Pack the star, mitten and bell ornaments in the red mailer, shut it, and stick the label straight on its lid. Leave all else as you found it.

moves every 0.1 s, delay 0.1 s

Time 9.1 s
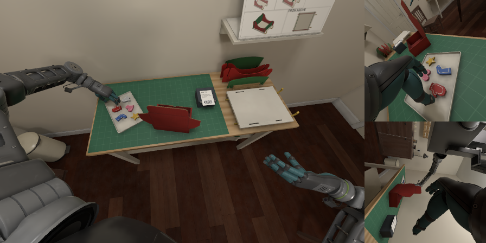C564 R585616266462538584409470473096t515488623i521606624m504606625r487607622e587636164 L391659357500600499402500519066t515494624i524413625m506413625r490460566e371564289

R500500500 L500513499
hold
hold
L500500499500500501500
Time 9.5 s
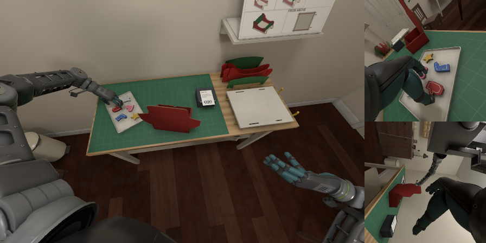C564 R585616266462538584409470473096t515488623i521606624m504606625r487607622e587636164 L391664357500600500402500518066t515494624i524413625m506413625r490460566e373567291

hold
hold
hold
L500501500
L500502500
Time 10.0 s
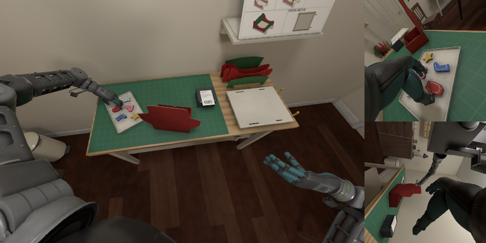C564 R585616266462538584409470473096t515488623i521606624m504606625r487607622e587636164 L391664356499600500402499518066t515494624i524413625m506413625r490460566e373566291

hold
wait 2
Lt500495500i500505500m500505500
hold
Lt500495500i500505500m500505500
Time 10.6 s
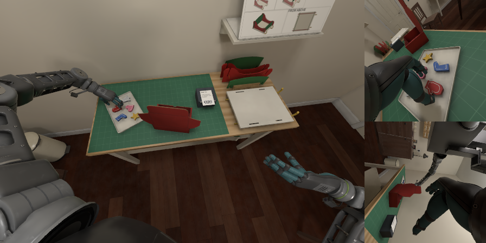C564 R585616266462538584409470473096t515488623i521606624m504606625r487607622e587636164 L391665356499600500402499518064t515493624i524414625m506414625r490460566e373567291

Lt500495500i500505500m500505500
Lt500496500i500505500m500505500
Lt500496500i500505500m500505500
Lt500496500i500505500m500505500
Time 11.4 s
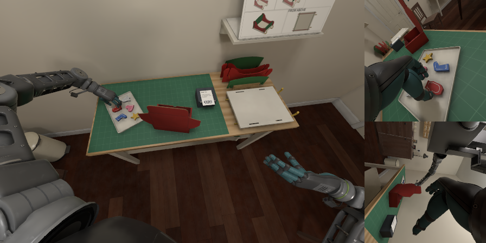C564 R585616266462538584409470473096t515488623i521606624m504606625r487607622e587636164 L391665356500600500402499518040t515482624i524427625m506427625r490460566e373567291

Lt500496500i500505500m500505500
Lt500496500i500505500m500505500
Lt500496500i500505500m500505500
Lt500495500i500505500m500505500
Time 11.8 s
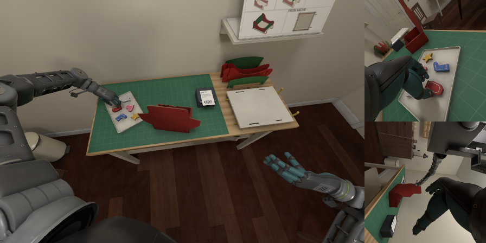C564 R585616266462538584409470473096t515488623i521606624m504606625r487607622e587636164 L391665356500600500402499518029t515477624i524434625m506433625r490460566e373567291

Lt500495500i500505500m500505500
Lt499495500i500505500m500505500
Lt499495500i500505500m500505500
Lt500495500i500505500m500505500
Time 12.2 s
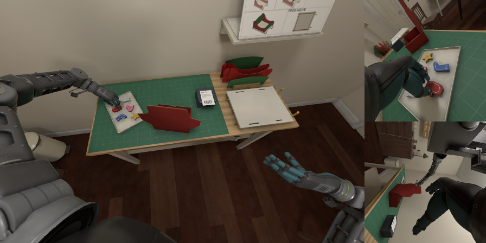C564 R585616266462538584409470473096t515488623i521606624m504606625r487607622e587636164 L391665356499600500402499518017t515472624i524440625m506439626r490460566e373567291

Lt500495500i500505500m500506500
Lt500495500i500506500m500506500
Lt500495500i500506500m500505500
Lt500495500
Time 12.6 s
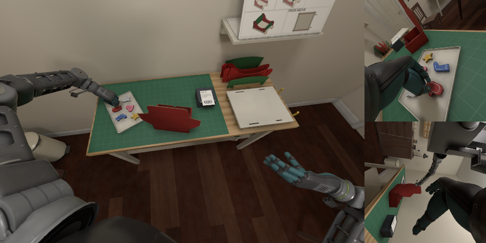C564 R585616266462538584409470473096t515488623i521606624m504606625r487607622e587636164 L391665356499600500402499518005t515466625i524446626m506446626r490460566e373567291

Lt500495500
Lt500495500
Lt500498499m500501499
Lt500494498i499503499m500503498r500500499
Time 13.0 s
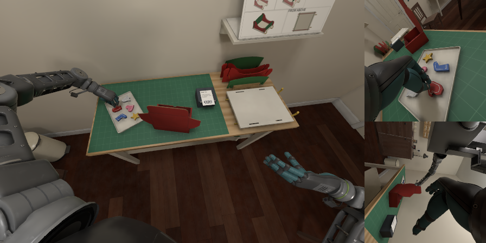C564 R585616266462538584409470473096t515488623i521606624m504606625r487607622e587636164 L391665356499600500402499518000t515460625i524450626m506449626r490460566e373567291

Lt501493497i499504498m500504498r500500497
Lt501492497m500504498
L500493500t501496499i500499500m500499500
L501481500t500515502i502483503m500487502r500500501
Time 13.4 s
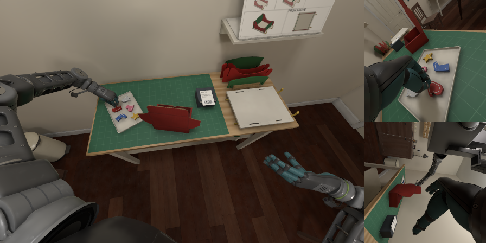C564 R585616266462538584409470473096t515488623i521606624m504606625r487607622e587636164 L391664356499600500402499518000t515458624i524450625m506450625r490460563e373567291

L501466499500499499500t500529502i502465502m501469502r500500503
L500455499500497499500t500536501i501461500m500460500e474505470
L499457497500492500500t500529499i499475498e470525462
L499470494499484500500i498487497e473546457
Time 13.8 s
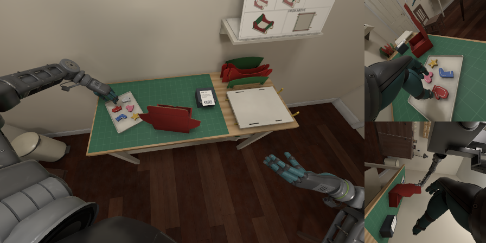C564 R585616266462538584409470472096t515488623i521606624m504606625r487607622e587636164 L391649356500600501401500515058t515488626i526414627m507416627r490460566e366566283

L499482493499479499500e482555460
L497490492499475499500e489549462
L497494492500472500500i499499500e492536463
L495498492500474500500e493523468
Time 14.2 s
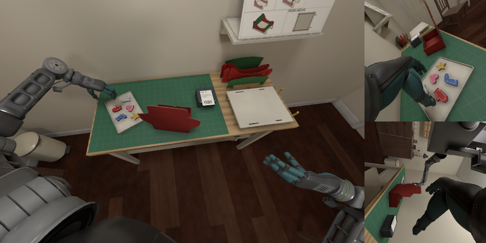C564 R585616266462538584409470473096t515488623i521606624m504606625r487607622e587636164 L390641353500600500401500483078t515500625i524407625m506407625r490460566e358587266

L496498494500480500500e496515476
L498499497500489500500
hold
hold
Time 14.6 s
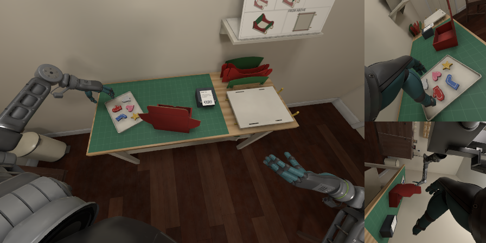C564 R585616266462538584409470473096t515488623i521606624m504606625r487607622e587636164 L389641351500600500409500459078t515500624i523406625m506407625r490460566e356594256

hold
L500500500
hold
L501500501
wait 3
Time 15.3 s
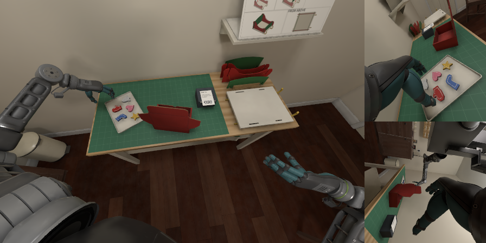C564 R585616266462538584409470473096t515488623i521606624m504606625r487607622e587636164 L390641351500600500408500460078t515500624i523406625m506407625r490460566e356594256

L497513500500499500500
L494526501500498500500
L493536501
L494539502500499500500e502503503
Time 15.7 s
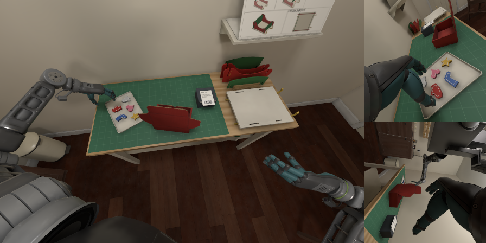C564 R585616266462538584409470473096t515488623i521606624m504606625r487607622e587636164 L388648352500600500409500458078t515500624i523406625m506407625r490460566e356595256

L496535501500499500500e502503503
L498526500e502503502
L500520500e502503502
L500515500
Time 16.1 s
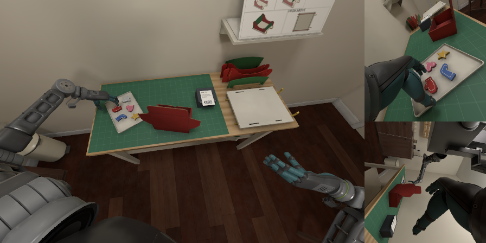C564 R585616266462538584409470473096t515488623i521606624m504606625r487607622e587636164 L386662352500600500410500457078t515500624i523406625m506407625r490460566e357597257

L500508500
hold
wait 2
Lt500495500i500506500m500505500
hold
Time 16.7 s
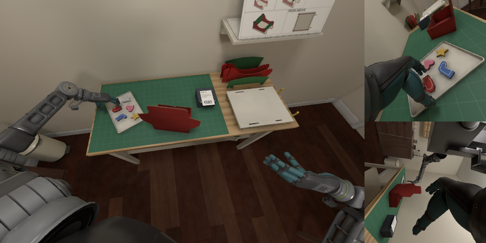C564 R585616266462538584409470473096t515488623i521606624m504606625r487607622e587636164 L386665352500600500410500457078t515500624i523406625m506407625r490460566e358598258

Li500506500m500505500
Lt500496500i500506500m500505500
Lt500496500i500506500m500505500
Lt500496500i500505500m500505500
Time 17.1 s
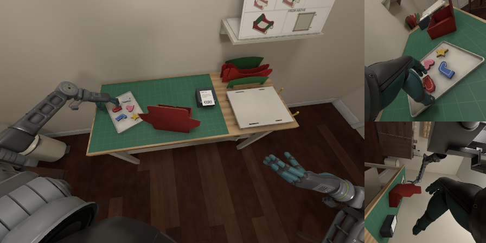C564 R585616266462538584409470473096t515488623i521606624m504606625r487607622e587636164 L386665352500600500410500457066t515495624i523414625m506413625r490460566e358598258

Lt500496500i500505500m500505500
Lt500496500i500505500m500505500
Lt500496500i500505500m500505500
Lt500496500i500505500m500505500
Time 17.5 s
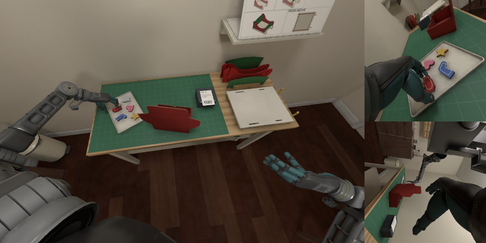C564 R585616266462538584409470473096t515488623i521606624m504606625r487607622e587636164 L386665352500600500410500457055t515490624i523421625m506419625r490460566e358598258

Lt500496500i500505500m500505500
Lt500496500i500505500m500505500
Lt500496500i500505500m500505500
Lt500495500i500504500m500505500
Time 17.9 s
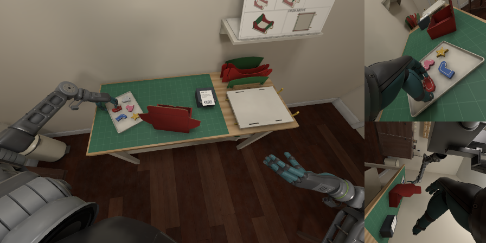C564 R585616266462538584409470473096t515488623i521606624m504606625r487607622e587636164 L386665352500600500410500457044t515485624i523427625m506426625r490460566e358598258

Lt500495500i500504500m500505500
Lt500495500i500504500m500505500
Lt500495500i500504500m500505500
Lt500495500i500505500m500505500
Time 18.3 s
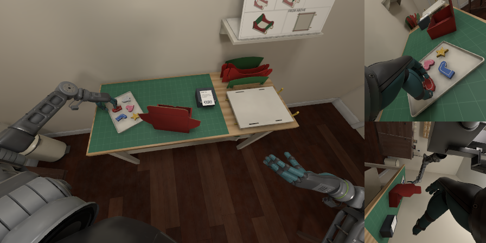C564 R585616266462538584409470473096t515488623i521606624m504606625r487607622e587636164 L386665352500600500410500457032t515479625i523432625m506432625r490460566e358598258

Lt500495500i500505500m500505500
Lt499495500i500505500m500505500
Lt499495500i500505500m500505500
Lt500495500i500505500m500505500
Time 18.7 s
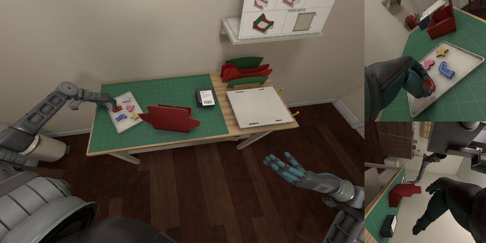C564 R585616266462538584409470473096t515488623i521606624m504606625r487607622e587636164 L386665352500600500410500457020t515474625i523438625m506438625r490460566e358598258

Lt500495500i500505500m500505500
Lt500494500i500505500m500505500
Lt500494500i500505500m500506500
Lt500494500i500505500m500505500
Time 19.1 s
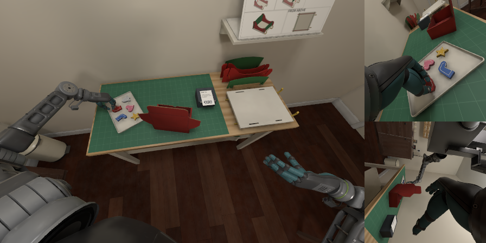C564 R585616266462538584409470473096t515488623i521606624m504606625r487607622e587636164 L386665352500600500410500457008t515467625i523444626m506444626r490460566e358598258

Lt500494500i500504500
Lt500494500
Lt500497499m500501499
Lt500494498i499503499m500503499r500500499
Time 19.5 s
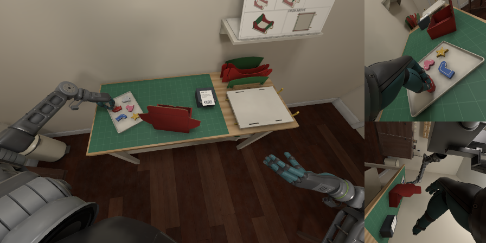C564 R585616266462538584409470473096t515488623i521606624m504606625r487607622e587636164 L386665352500600500410500457000t515460625i524449626m506449626r490460566e358598258

Lt501492497i499505498m500504498r500500497
Lt500495499i499503499m500503499
Lt500496499i500502499m500502499r500500497
L500492500t500501500i500498500m500497500
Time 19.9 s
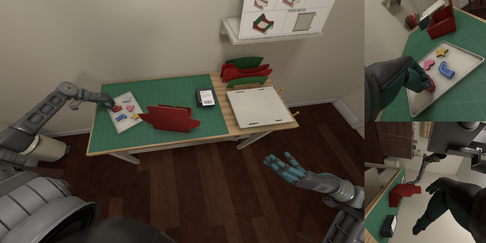C564 R585616266462538584409470473096t515488623i521606624m504606625r487607622e587636164 L386665352500600500410500457000t515459624i523450625m506450625r490460563e358598258

L500479500t500516502i502484503m501481503r500500501
L500465500t500533501i502465502m502463502r500500503
L500454501t500535500i501466500m500463499r500500504
L503455500t500527498i499478498
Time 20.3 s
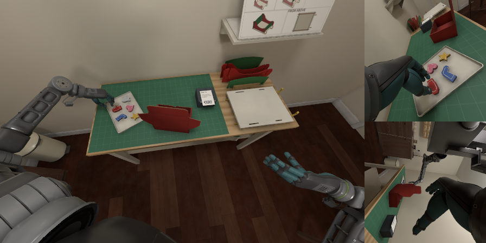C564 R585616266462538584409470473096t515488623i521606624m504606625r487607622e587636164 L386654352500600500410500457040t515480626i526426628m508424628r490460564e357596256

L509465498500502500500i498486498m498489498e497493499
L510479497e498494501
Lt500502500
hold
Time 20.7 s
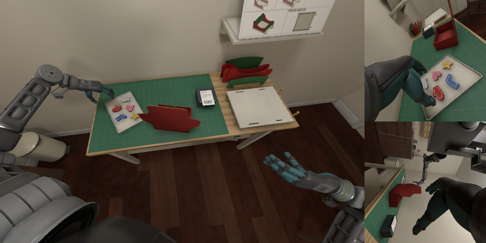C564 R585616266462538584409470473096t515488623i521606624m504606625r487607622e587636164 L389641351500600500409500459078t515500624i524407626m506407625r490460566e356594256

L500501500
hold
L499506501
L496518501500499500500
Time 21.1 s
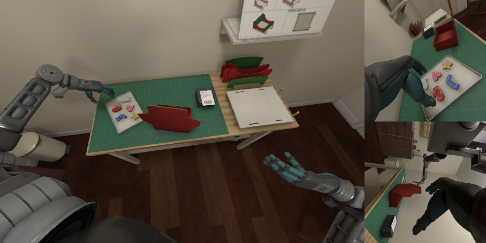C564 R585616266462538584409470473096t515488623i521606624m504606625r487607622e587636164 L389641351500600500409500459079t515500625i524406626m506407625r490460566e356594256

L494530501500498500500
L493539501500498500500
L495539501e502503503
L498531501500499500500
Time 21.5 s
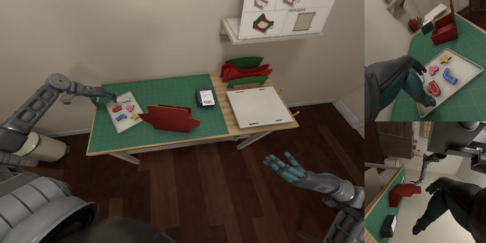C564 R585616266462538584409470473096t515488623i521606624m504606625r487607622e587636164 L387655352500600500410500457078t515500625i524406626m506407625r490460566e356596256

L499522501
L500517501
L500512500
hold
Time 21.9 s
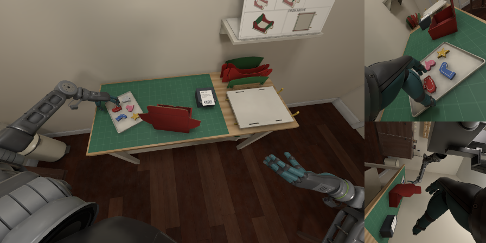C564 R585616266462538584409470473096t515488623i521606624m504606625r487607622e587636164 L387664352500600500410500456078t515500625i524406626m506407625r490460566e357597258

hold
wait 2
Lt500496500i500503500m500505500
hold
Lt500496500m500505500
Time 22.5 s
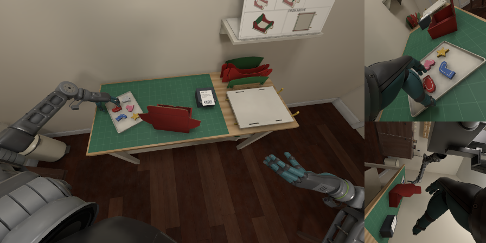C564 R585616266462538584409470473096t515488623i521606624m504606625r487607622e587636164 L387664352500600500410500456077t515499625i524407626m506408625r490460566e357597258

Lt500496500i500503500m500505500
Lt500496500m500505500
Lt500496500i500503500m500505500
Lt500496500i500503500m500505500
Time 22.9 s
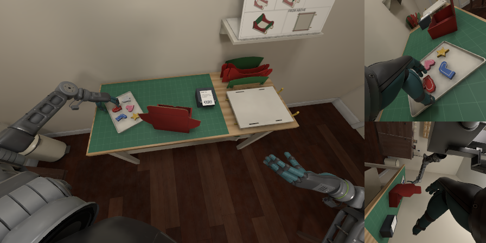C564 R585616266462538584409470473096t515488623i521606624m504606625r487607622e587636164 L387664352500600500410500456066t515494625i524411626m506415626r490460566e357597258

Lt500496500m501505500
Lt500496500i500503500m501505500
Lt500496500i500503500m500505500
Lt500496500i500503500m500505500
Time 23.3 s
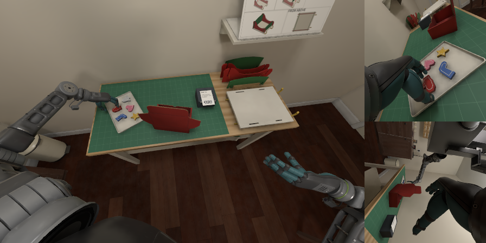C564 R585616266462538584409470473096t515488623i521606624m504606625r487607622e587636164 L387664352500600500410500456057t515490625i524414626m507421626r490460566e357597258

Lt500496500i500503500m500505500
Lt500496500i500504500m500505500
Lt500496500i500504500m500506500
Lt500496500i500504500m500506500
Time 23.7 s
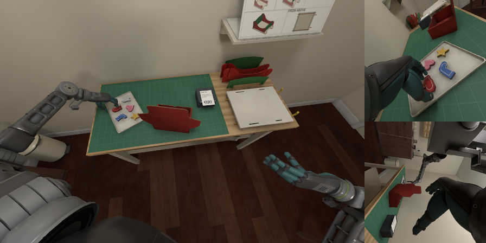C564 R585616266462538584409470473096t515488623i521606624m504606625r487607622e587636164 L387664352500600500410500456047t515485625i524418626m506427626r490460566e357597258

Lt500496500i500505500m500506500
Lt500496500i500505500m500506500
Lt500495500i500506500m500506500
Lt500495500i500506500m500506500
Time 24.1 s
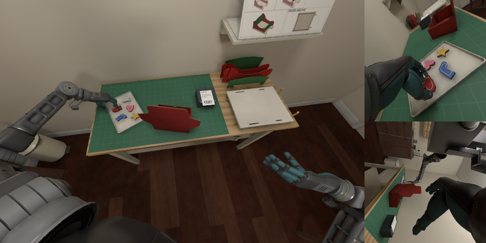C564 R585616266462538584409470473096t515488623i521606624m504606625r487607622e587636164 L387664352500600500410500456036t515480625i524424626m506434626r490460566e357597258

Lt500495500i500507500m500506500
Lt500495500i500507500m500506500
Lt500495500i500507500m500506500
Lt500495500i500507500m500506500
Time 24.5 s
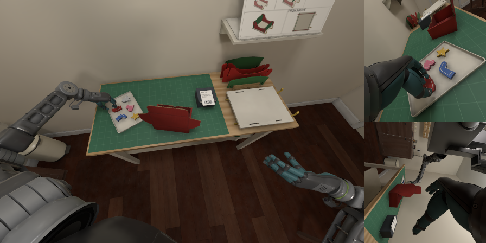C564 R585616266462538584409470473096t515488623i521606624m504606625r487607622e587636164 L387664352500600500410500456022t515475625i524432626m506442626r490460566e357597258

Lt500494500i500507500m500506500
Lt500494499i500507499
Lt500494499i500507499m500502499
Lt500495500i500506500
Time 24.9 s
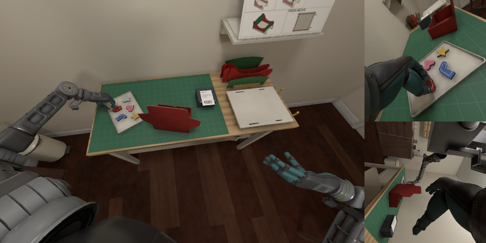C564 R585616266462538584409470473096t515488623i521606624m504606625r487607622e587636164 L387664352500600500410500456008t515468625i524441626m506449626r490460566e357597258

Li500505500
Lt500496500i500505500
Lt500495500
Lt500495500
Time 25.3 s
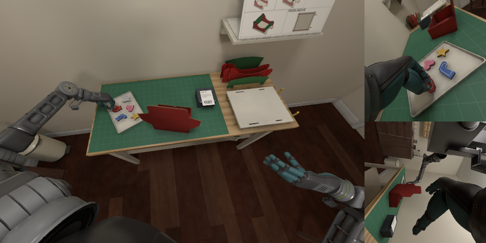C564 R585616266462538584409470473096t515488623i521606624m504606625r487607622e587636164 L387664352500600500410500456000t515463624i524448626m506450625r490460566e357597258

Lt500495500
Lt500496498i499503499m500502499r500500499
Lt500492497i499505498m499504498r500500497
Lt500497498i499503499m500503499
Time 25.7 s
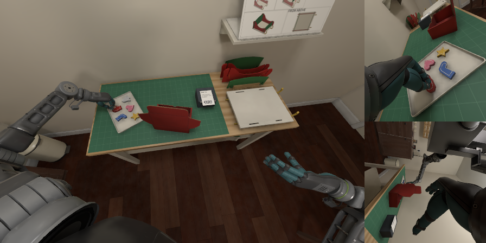C564 R585616266462538584409470473096t515488623i521606624m504606625r487607622e587636164 L387664352500600500410500456000t515459625i524449626m507449625r490460566e357597258

Lt500497499m500501499
L500500500500497500500t500506501i501492502m501492502
L500499501500493500500t500522501i502476502m501475502r500500502
L500498501500490500500t500527501i501468500m500466500r500500503
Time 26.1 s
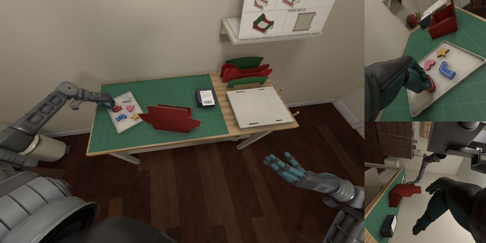C564 R585616266462538584409470473096t515488623i521606624m504606625r487607622e587636164 L387664352500600500411500455000t515460624i524449626m507449625r490460563e357597257

L500497502500488500500t500527499i500472498m499474499
L500497502501486500500i498484498m499485499e496498490
L500497502501484500500
L500497502500482499500i499498500m500498500
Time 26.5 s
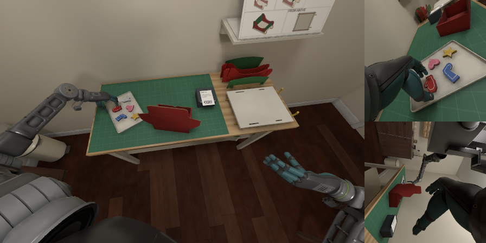C564 R585616266462538584409470473096t515488623i521606624m504606625r487607622e587636164 L387663353500600500420500440059t515489624i524415626m506415625r490460566e356597254

L501496503500482499500
L501496503500483500500
L501496502500483500500
L501497502500482500500e501507491
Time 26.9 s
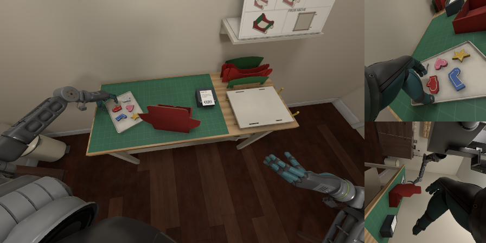C564 R585616266462538584409470473096t515488623i521606624m504606625r487607622e587636164 L387662354500600500438500421064t515493624i523413626m506413626r490460566e355596250

L501497502500482500500
L501497503500483500500
L500497503500484500500
L500497502501485499500
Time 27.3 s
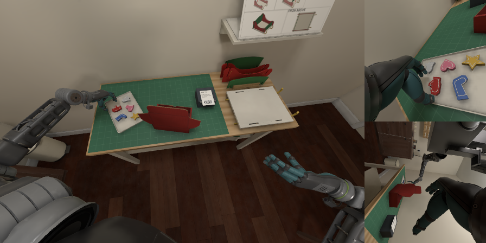C564 R585616266462538584409470473096t515488623i521606624m504606625r487607622e587636164 L387661355500600500461500408064t515493624i523413626m506413626r490460566e355598247

L501497501500488499500
L501498501500490500500
L500498502500493500500
L500500501500496500500
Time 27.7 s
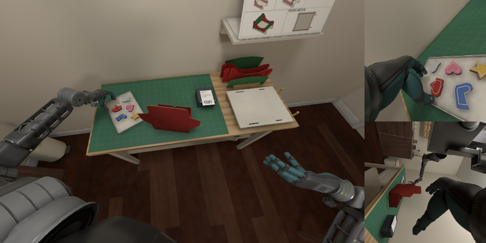C564 R585616266462538584409470473096t515488623i521606624m504606625r487607622e587636164 L387659356500600500479500402064t515493624i523413626m506413626r490460566e355599246

hold
hold
hold
L498510499500498500500e500499501
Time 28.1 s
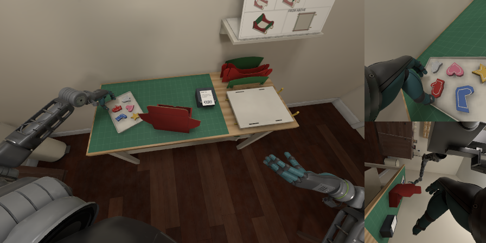C564 R585616266462538584409470473096t515488623i521606624m504606625r487607622e587636164 L387659356500600500483500401064t515493624i523413626m506413626r490460566e356600246

L497520499500496500500e500500501
L498523499500497500500
L500520500
L501517500
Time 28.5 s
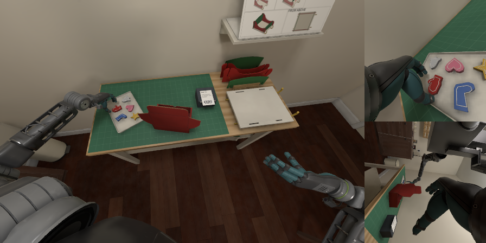C564 R585616266462538584409470473096t515488623i521606624m504606625r487607622e587636164 L387667356500600500487500401064t515493624i523413626m506413625r490460566e356600247

L500514500
L500508500
L500502500
hold
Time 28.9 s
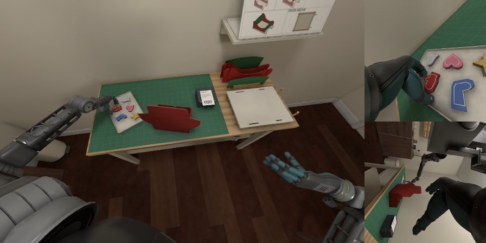C564 R585616266462538584409470473096t515488623i521606624m504606625r487607622e587636164 L387672356500600500487500401064t515493624i523413626m506413625r490460566e356601248

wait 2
L500503500
L500505500
L500506500
L500506500
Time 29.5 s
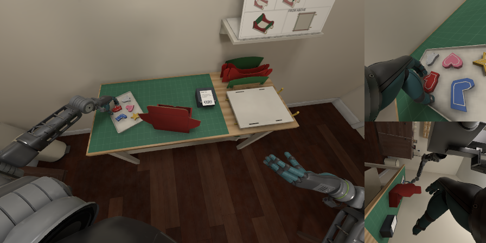C564 R585616266462538584409470473096t515488623i521606624m504606625r487607622e587636164 L387673356500600500487500401064t515493624i523413626m506413625r490460566e357602248

L500506500
L500506500
L500500499
Lt500498501
